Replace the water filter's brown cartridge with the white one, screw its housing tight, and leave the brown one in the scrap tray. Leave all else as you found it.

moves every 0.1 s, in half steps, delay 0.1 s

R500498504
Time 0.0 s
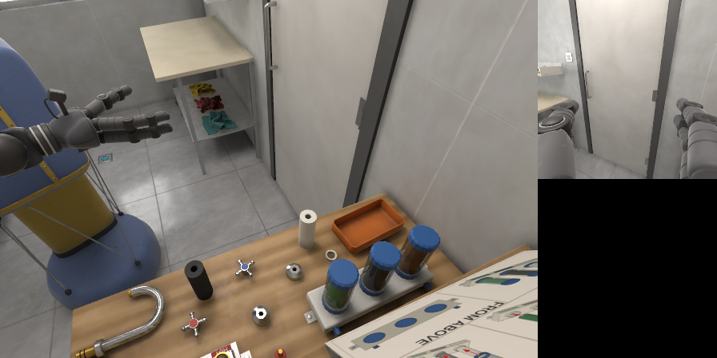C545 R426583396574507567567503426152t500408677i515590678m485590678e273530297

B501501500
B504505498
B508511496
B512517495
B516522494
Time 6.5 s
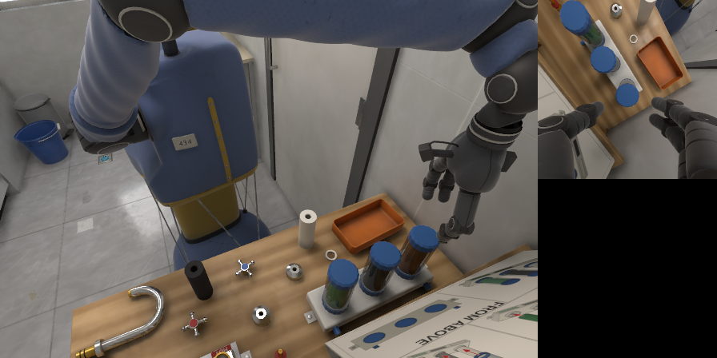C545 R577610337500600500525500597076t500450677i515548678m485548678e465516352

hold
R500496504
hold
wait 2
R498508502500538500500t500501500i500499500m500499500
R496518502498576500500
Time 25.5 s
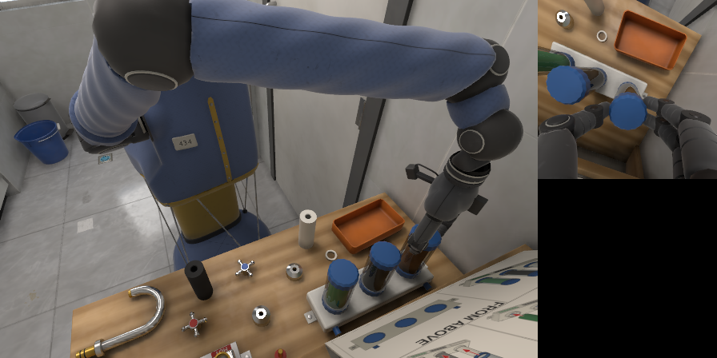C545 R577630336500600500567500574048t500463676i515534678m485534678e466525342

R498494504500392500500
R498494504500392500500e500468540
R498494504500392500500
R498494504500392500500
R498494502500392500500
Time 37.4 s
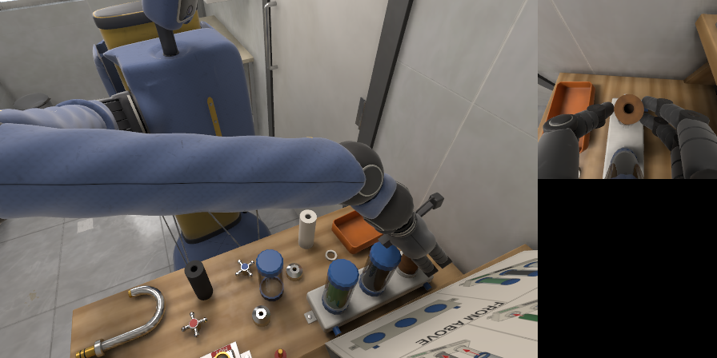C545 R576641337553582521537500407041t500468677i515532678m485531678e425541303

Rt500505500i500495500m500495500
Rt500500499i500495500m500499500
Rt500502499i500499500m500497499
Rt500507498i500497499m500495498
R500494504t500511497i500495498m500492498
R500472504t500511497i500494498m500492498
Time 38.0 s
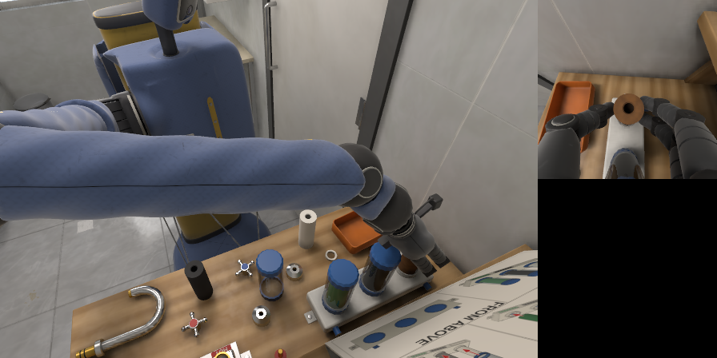C545 R576641337553582521537500407035t500471676i515528678m485529678e425541303

R501448506500502500500i500493498m500491498
R491438527500514500500
R482444554500528500500
R471468584498542500500e499452532
R464494602498554500500e521448546
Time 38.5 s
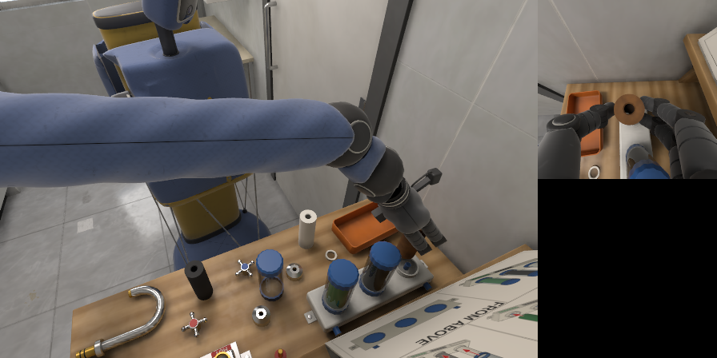C545 R573629344556582514523500403034t500472676i515528678m485529678e422534306

R462512613500558500500e546446559
R463520608500556500500
R469522590498542500500
R477524567498528502500
R488516535500514502500
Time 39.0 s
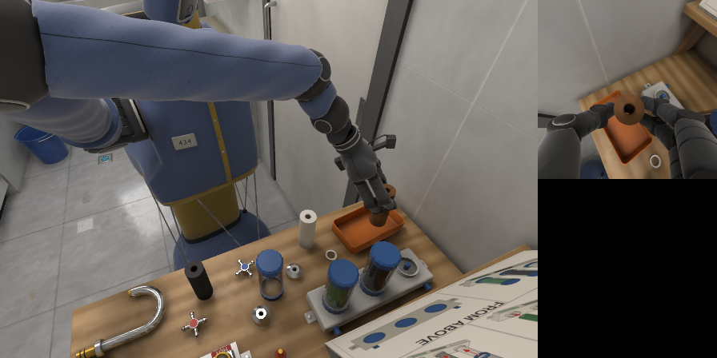C545 R564633369557581487478500402034t500472676i515527678m485529678e433520322

hold
hold
hold
hold
hold
R501498506
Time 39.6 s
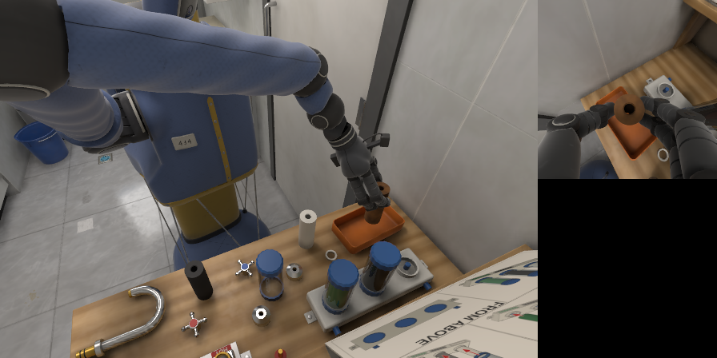C545 R563635371556582485474500403034t500472676i515527678m485529678e437519325

R503496506
hold
hold
hold
R498524502
R498546502
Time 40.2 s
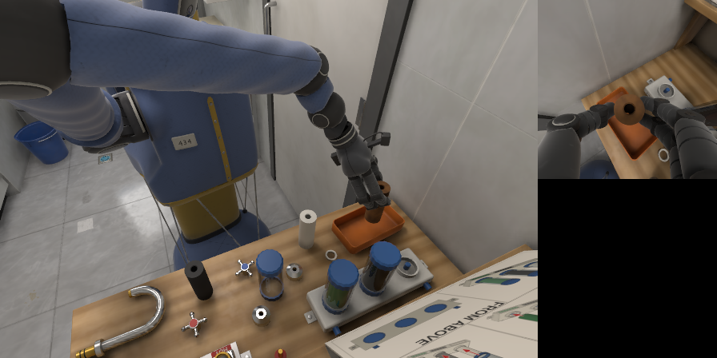C545 R563634372555582485475500403034t500472676i515527678m485529678e437519326

R500554502e523528490
R500548502e521524492
R498536502
R498524502t500507498i500495498m500493498
R498512504t500502500i500498500m500498500
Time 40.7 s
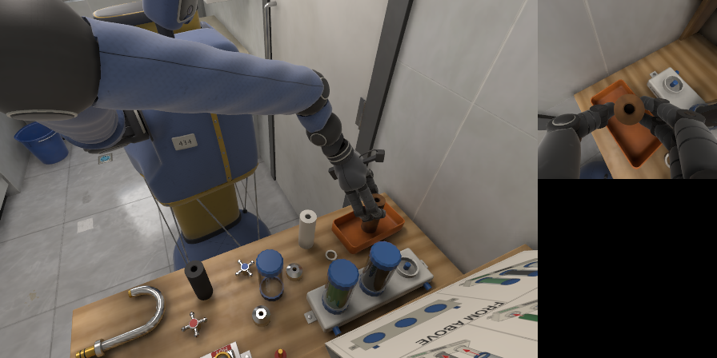C545 R563647372555582485474500403034t500472676i515527678m485529678e443524323

R500502504t500499500i500501500m500501500
Rt500498500i500502500m500502500
R500500502t500497500i500503500m500503500
Rt500496500i500504500m500504500
Rt500492500i500509500m500508500
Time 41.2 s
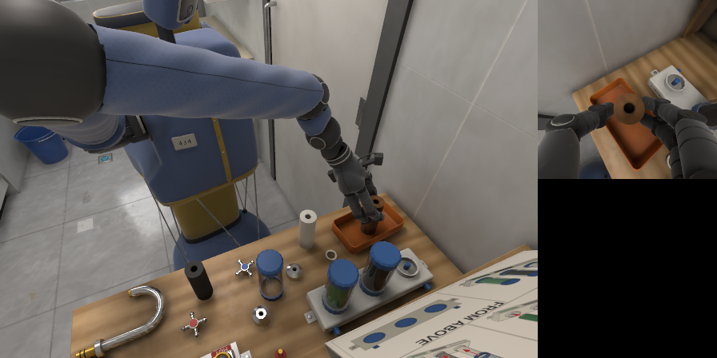C545 R563648372555582485475500403039t500469677i515530678m485531678e443525323

Rt500493500
Rt500495500
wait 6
R500498502
hold
hold
R498470502
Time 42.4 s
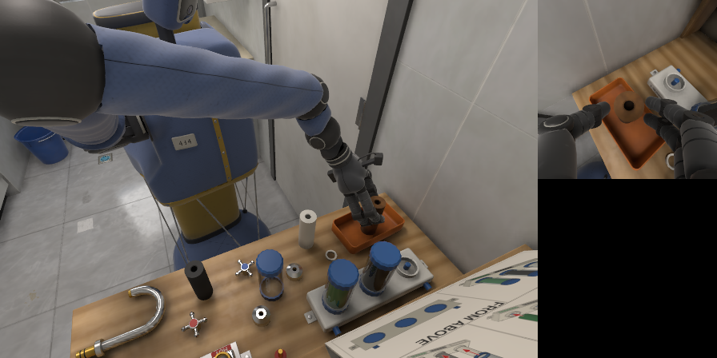C545 R563648372555582485475500403056t500460677i515539678m485539678e443525323

R492440503t500499500i500501500m500501500
R478432502500502500500
R460444498500504502500t500499500e448466503
R433462493500506504500e435468497
R406478488500508504500e423472490
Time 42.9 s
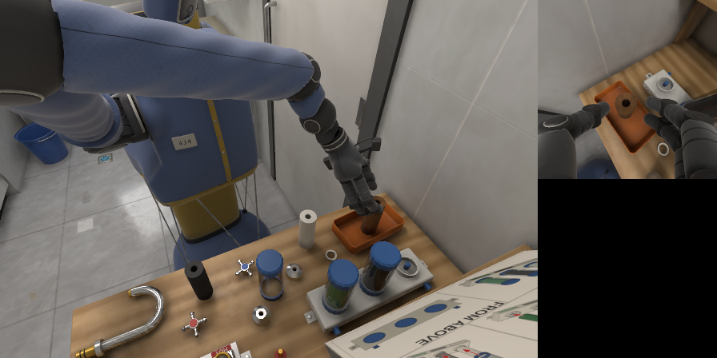C545 R558636371555582485473500404057t500460677i515539678m485539678e434518324

R392488485500510504500e416478485
R390490483501510506500e416480487
R392494485503510506500e416484489
R396496487503510506500
R410504489501508506500
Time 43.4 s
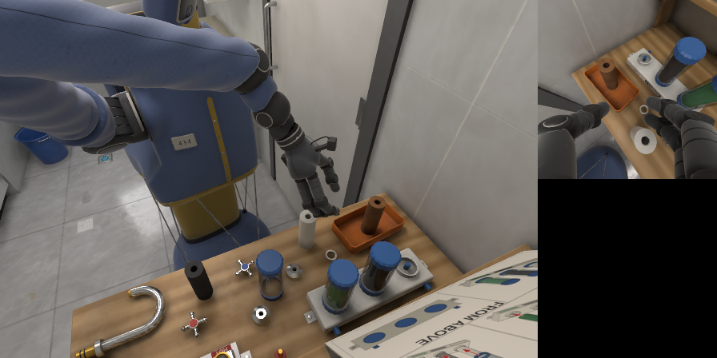C545 R530632367552584481465500406058t500459677i515539678m485539678e412511322

R433508491501506506500
R466506498
R490502501
hold
hold
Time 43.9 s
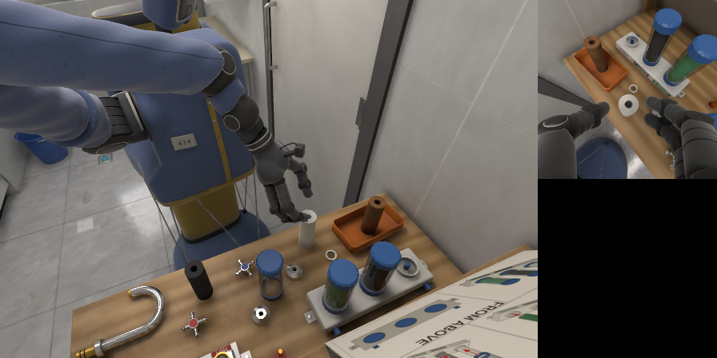C545 R515634365548585480461500408058t500459677i515539678m485540678e401511320

R510516499e514508495
R518536496t500504500i500496500m500495500
R517552494t500505500i500495500m500494500
R514556497t500505500i500495500m500494500
R508546499t500505500i500495500m500494500
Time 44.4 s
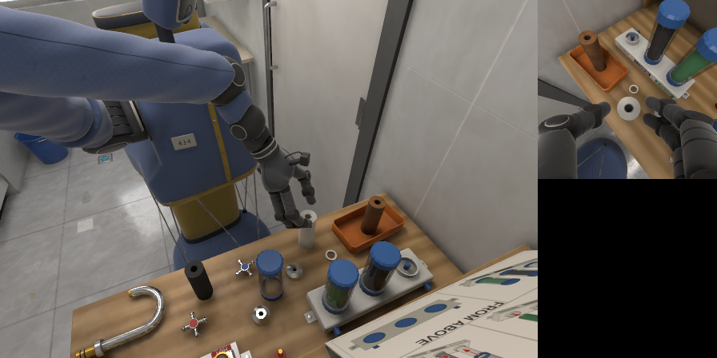C545 R518641363548586480461500408052t500462677i515537678m485536678e407514318

R504532502t500505500i500495500m500494500
R500514504t500505500i500495500m500494500
R500504504t500505500i500495500m500494500
Rt500505500i500495500m500499500e498498502
Rt500499500i500495500
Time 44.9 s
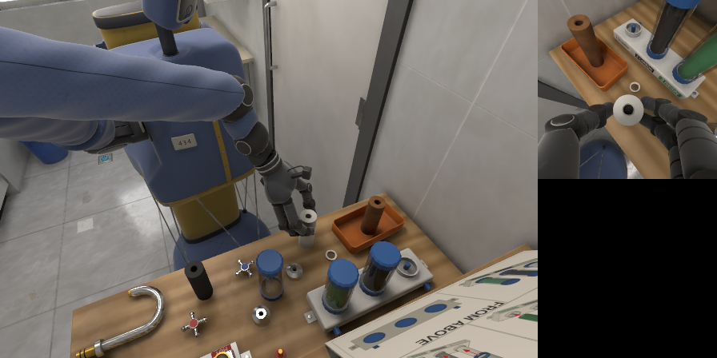C545 R519649363548585480461500408037t500469677i515529678m485529679e413519315

Rt500501500i500500501m500498499
Rt500505498i500498499m500494498
R500494502t500509497i500496498m500492498
R500470502i500495498
R502442504498496500500t500508498
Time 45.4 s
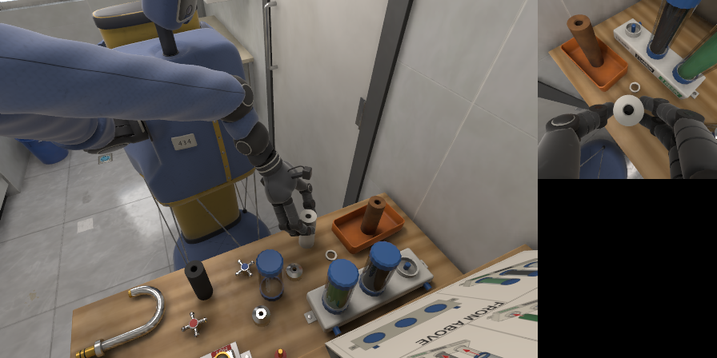C545 R519648363548585480461500408035t500470676i515527678m485528678e413518316

R515418506498488500500
R533408505500480500500m500492498e442486500
R560420498500474500500t500508498i500495499e463502492
R586442491500468500500t500509498m500491498e496520482
R601464481502466500500t500510497i500494498m500490497e517534472
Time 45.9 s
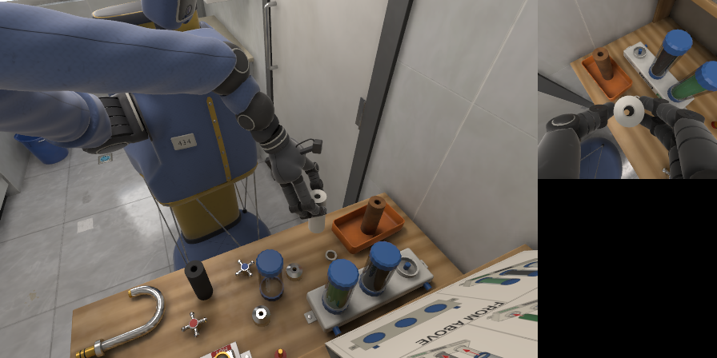C545 R525629363550585486474499403034t500471676i515526678m485528678e402513318

R604476471502464500500
R599488465500462500500
R596496460500462498500
R595502452500464498500
R595506446500464498500e550542483
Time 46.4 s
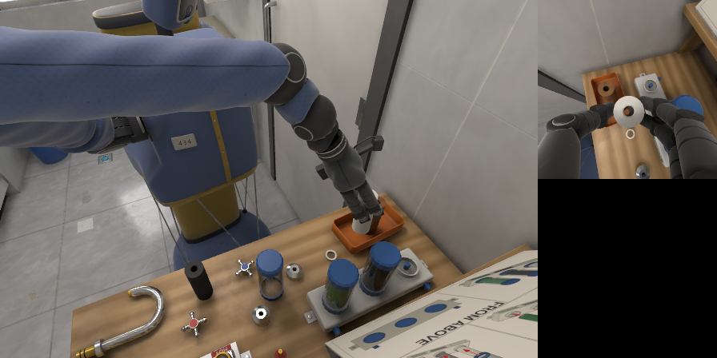C545 R552624355551586504507500400033t500471676i515526677m485528678e411523311

R592508440500468498500
R582512437500472498500
R560522443500480498500
R538526458500488498500
R518516478498494498500
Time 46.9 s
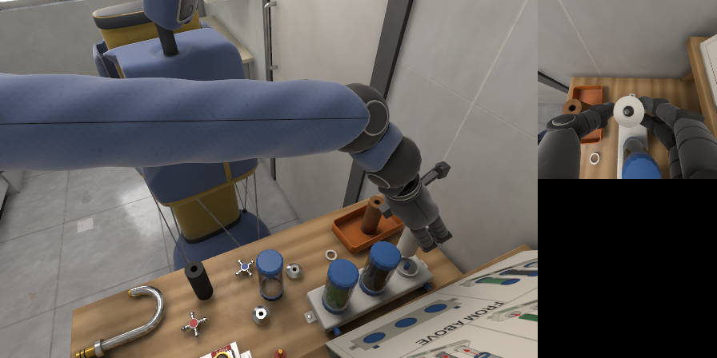C545 R574627339548586518534501406033t500471676i515526677m485528678e425533308

R506504495
hold
hold
R502514502497502506500
R504530504495502511500
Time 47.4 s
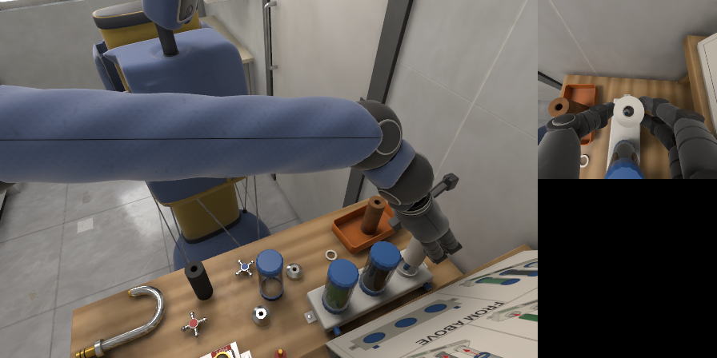C545 R576629337548586519537499407033t500471676i515526677m485528678e427534308

R505532506497500508500
R502526504498500504500
R500522500498500502500
R498522502
R500522502
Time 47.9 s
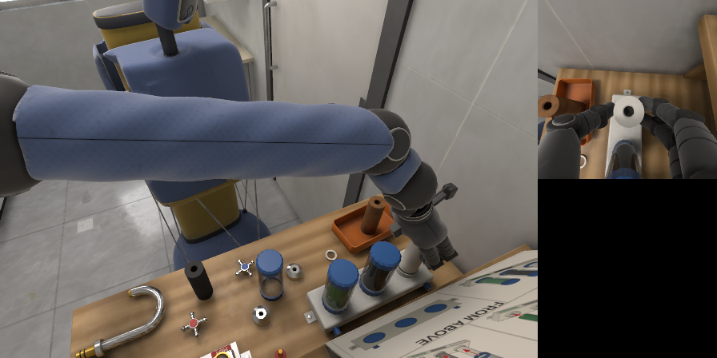C545 R577637336543589516537500407033t500471676i515526677m485528678e432535309

R500520502
R500512504
hold
hold
hold
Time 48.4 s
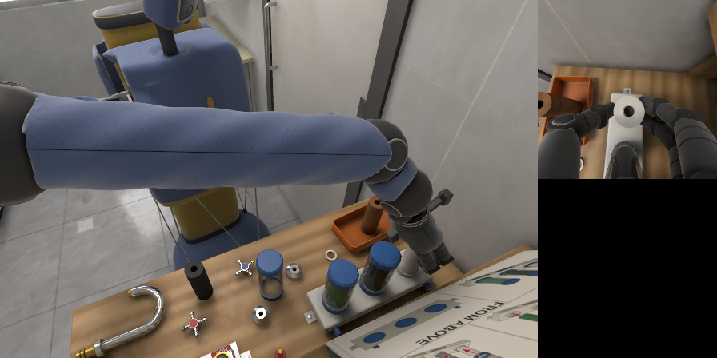C545 R576641337543589516537499407033t500471676i515526677m485528678e433537309

Rt500505499i500497500m500495499
R500502502t500500501i500499500m500499500
Rt500498500i500501500m500501500
Rt500498500i500503500m500503500
Rt500497499i500504500m500504500
Rt500492500i500509500m500508500
R500496504t500491500i500510500m500509500
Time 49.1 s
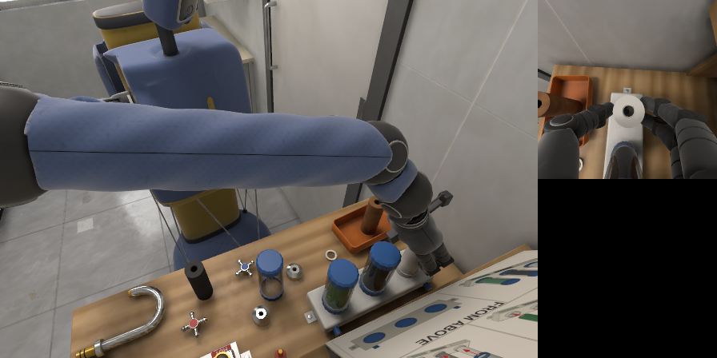C545 R576642336543589516537499407041t500467676i515530678m485532678e433537308

hold
Rm500503500
hold
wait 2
R500482502
R498456502
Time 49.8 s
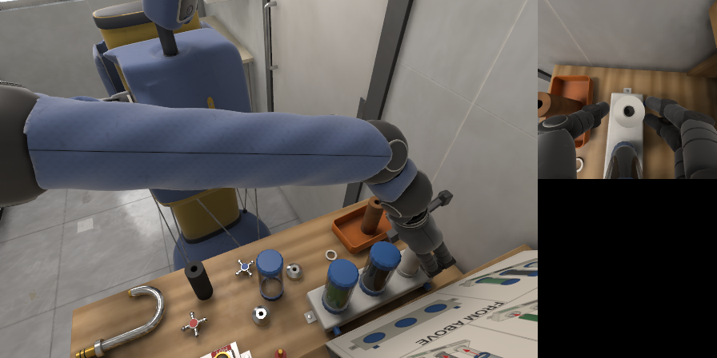C545 R576641337543589516537499407057t500460676i515539678m485539678e433537308

R494430501500500502500t500491500i500509500m500509500
R486414499498502504500i500510500
R466416498499504508500
R438434499497506510500t500497500
R415456497497508514500e446452518
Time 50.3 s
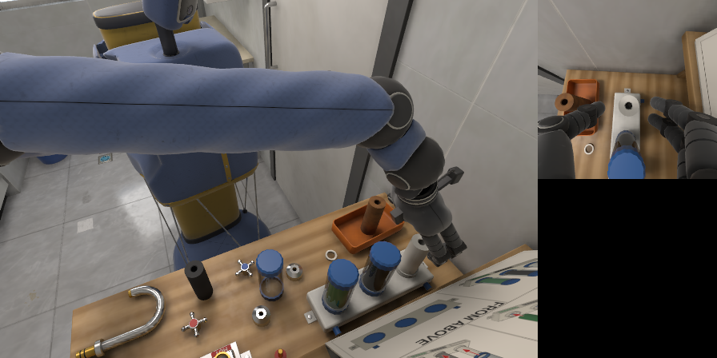C545 R572624336540590515535500406073t500451676i515547678m485547678e428528313

R403472494496508517500m500501500
R399484495496508519500
R399492496496510519500
R399496496496510521500
R399498495496510523500
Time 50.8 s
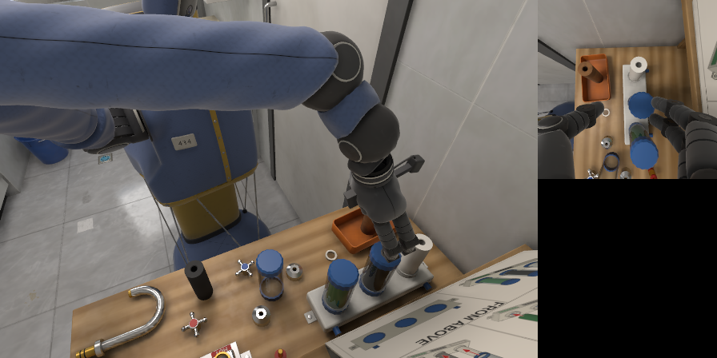C545 R547617334530595509527501404076t500450676i515548678m485548678e411516317

R399500495494512523500
R397502495494512523500
R397504497496510521500e460474520
R397508495496510521500
R399514495496508519500
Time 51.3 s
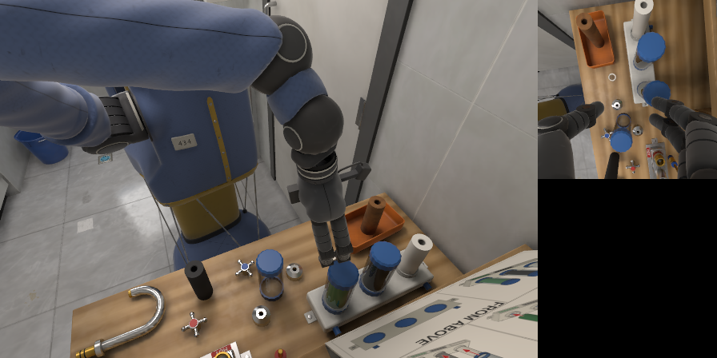C545 R519618332514599503517501401076t500450676i515548678m485548678e398509321

R401522494496508517500
R417532497497506514500
R446540500499504512500
R474536501499502508500
R492520503
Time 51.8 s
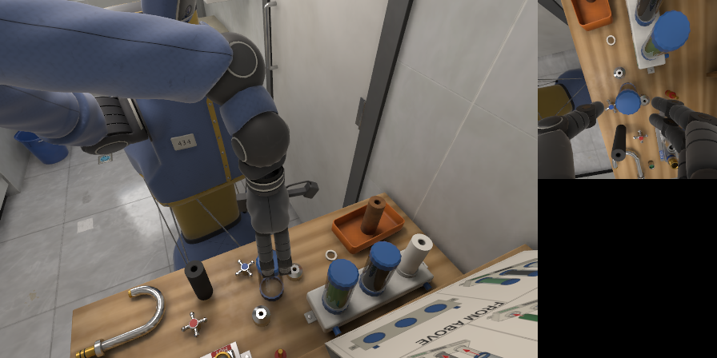C545 R496624330502600501511500401076t500450676i515548678m485548678e387508321

R498504504
hold
hold
R502528502t500502500i500498500m500498500e511510491
R502556500t500509499i500493500m500493499
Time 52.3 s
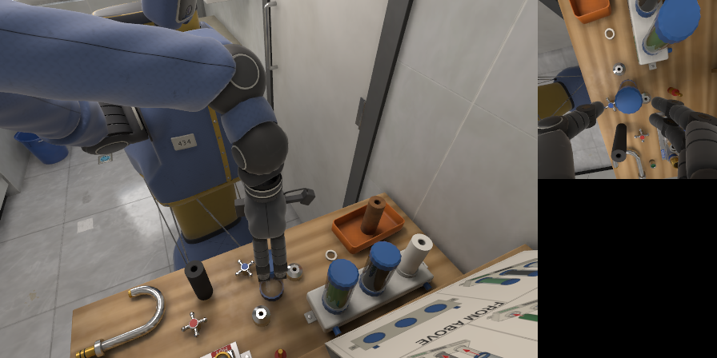C545 R494627330500600500510500401076t500450676i515548678m485548678e388509320

R502560500t500505500i500495500m500495500
R500546502t500505500i500495500m500495500
R498524504t500504500i500495500m500495500
R498506504t500504500m500495500
Rt500504500i500495500m500495500
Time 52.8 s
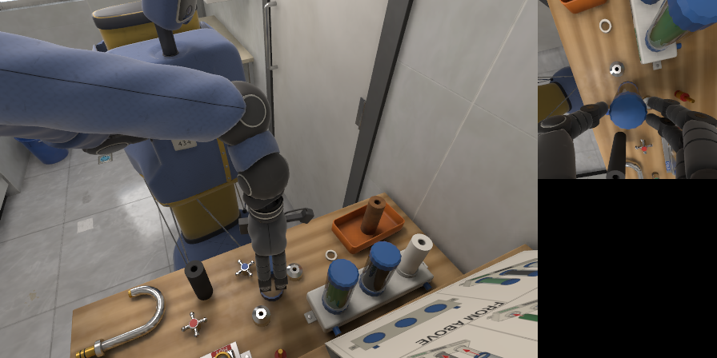C545 R495640330500600500510500401061t500458676i515542678m485541678e392514316

Rt500504500i500495500m500495500
Rt500504500m500495500
Rt500500501i500500501m500499500
R502494502t500511497i500492498m500492498
R502470504t500523493i500483496m500483496
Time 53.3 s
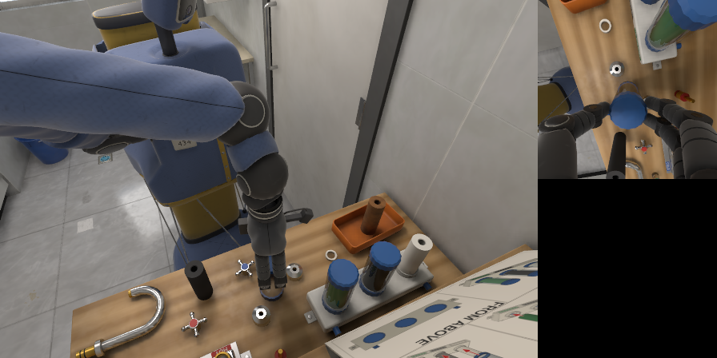C545 R495640330500600500510500401053t500461677i515537678m485536678e392514316

R503442506t500530490i500477494m500477494
R510418515e490462537
R521406526500502502500t500529490i500476493m500476493
R538410538
R555424545
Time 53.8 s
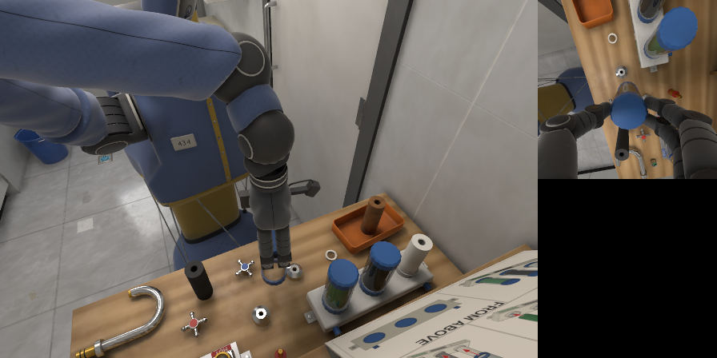C545 R498622333500600500510500400049t500465676i515536678m485535678e390507323

R571438545500502500500
R581446542
R586452537500502500500
R590456533e581482542
R593462528500502500500e583486546
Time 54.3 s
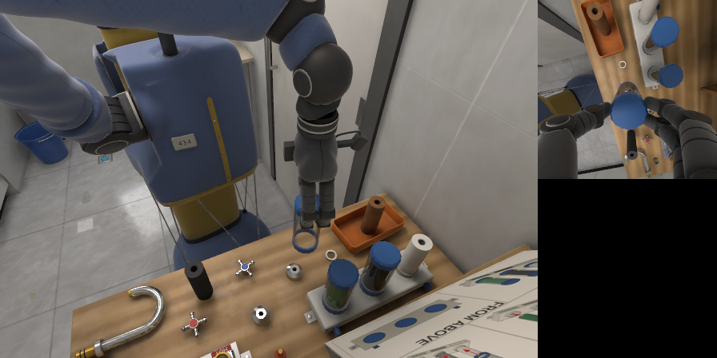C545 R518607344499600500508500400049t500465676i515536678m485535678e406500333

R597464522498504498500
R598468514
R597468508500502500500
R599470502500502500500
R600472498
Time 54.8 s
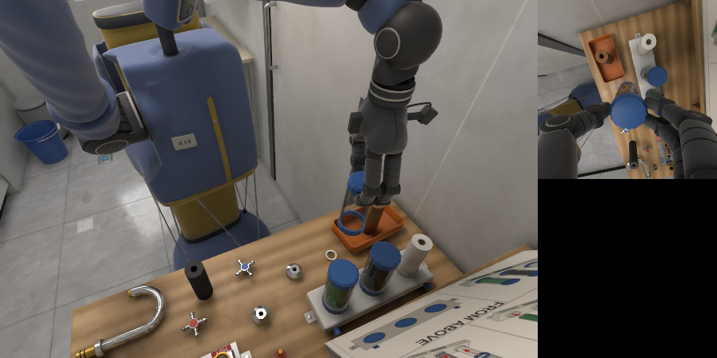C545 R544598347499600501506501400049t500465676i515536678m485535678e429497347

R599476490498502498500
R599482482
R597490470500502498500
R591500462e596546532
R565516465498502498500e575552504
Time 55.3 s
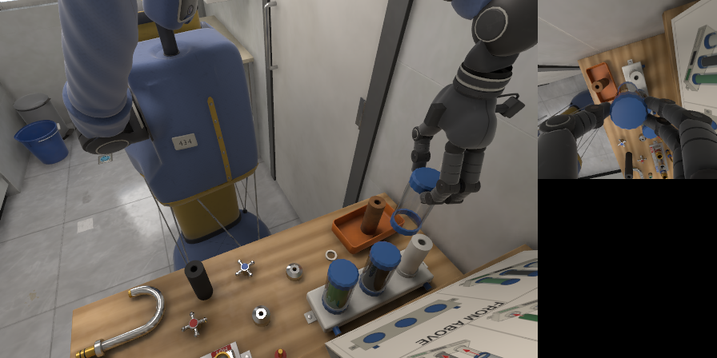C545 R570593342499600501504501400049t500465676i515536678m485535678e455502362

R535528474e545542485
R510520485
R500504496
hold
hold
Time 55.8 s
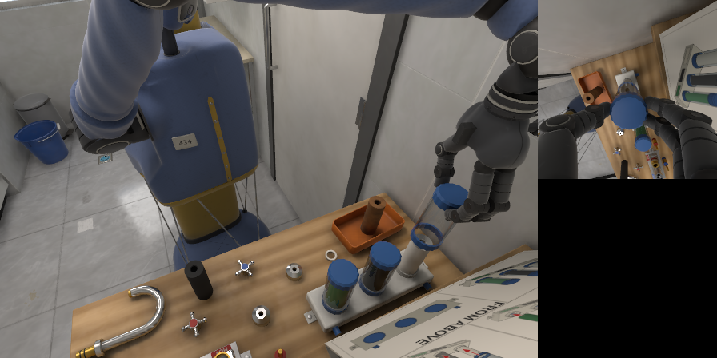C545 R577598337499600500503500400049t500465676i515536678m485535678e465510362

hold
hold
hold
R498496500
hold
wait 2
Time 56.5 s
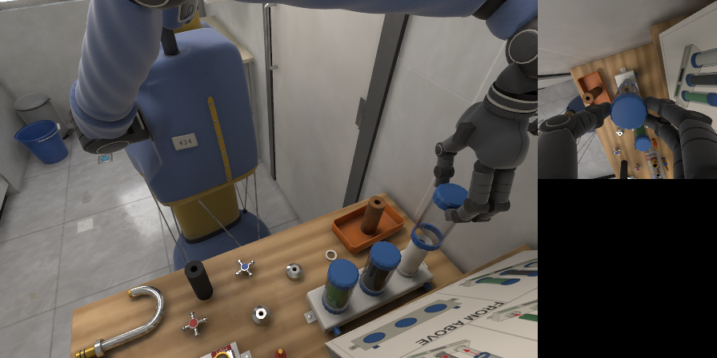C545 R577598336499600500503500400049t500465676i515536678m485535678e465510362

R496514504e499504494
R495534507e495504486
R497552506e497514474
R498562504
R498580502
R498588502
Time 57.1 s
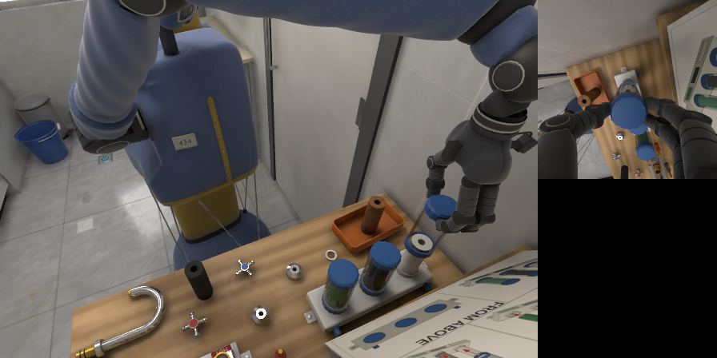C545 R577608337499600500503500400049t500465676i515536678m485535678e464512357

R498580504
R498564504500502498500
R498548504500510498500
R498532502500524500500
R500516502500558500500
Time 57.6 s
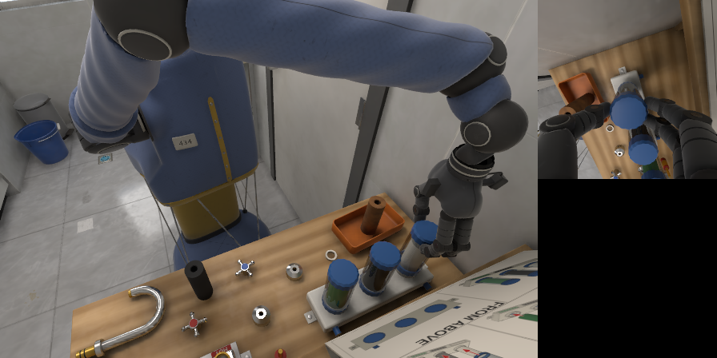C545 R577628337500600500500500400049t500465676i515536678m485535678e465520347

R500504502500592500500
R500504502500608500500
R502504502498610500500
R502502502498608500500
R500502502500608500500
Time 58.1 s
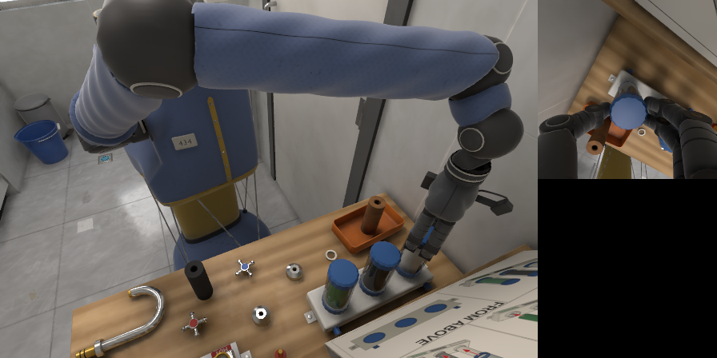C545 R577630337500600500429500429048t500464676i515535677m485535677e467529339

R500502502500606500500
R500502502500604502500
R500502502500602502500
R500502502500600500500
R500502502498598500500e507518493
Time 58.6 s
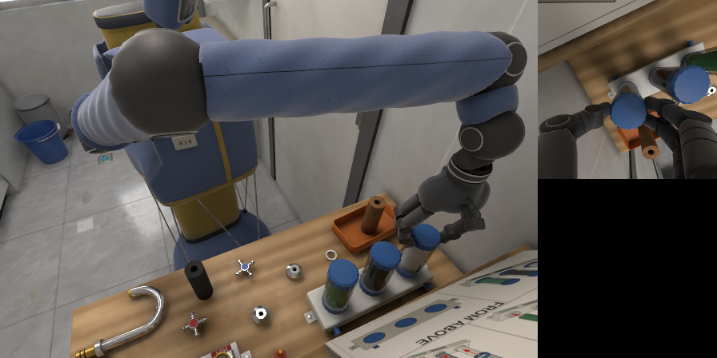C545 R578630337500600500402500519048t500465676i515535677m485535677e468538332

R500502502498598502500e506508503
R500500502500598502500e506504503
R500500502500598500500e504506500
R500500502500598500500e504504500
R498500502500598500500e504504502
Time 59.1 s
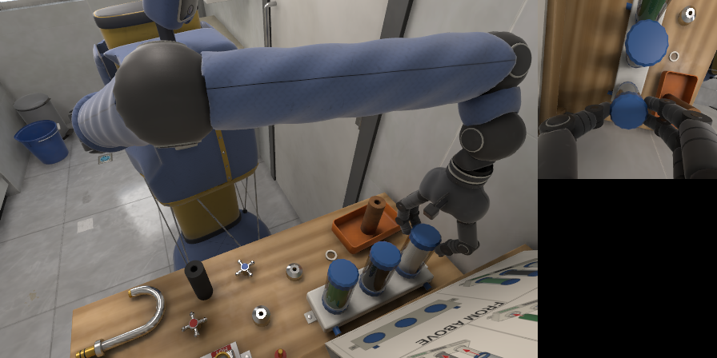C545 R578630336500600500454500589048t500464676i515535677m485535677e469540331

R498500502498598500500e504504502
R500500502498596500500e504506500
R500500502500598500500e504506498
R498500502500598500500e504504500
R500500504500598500500e504504502
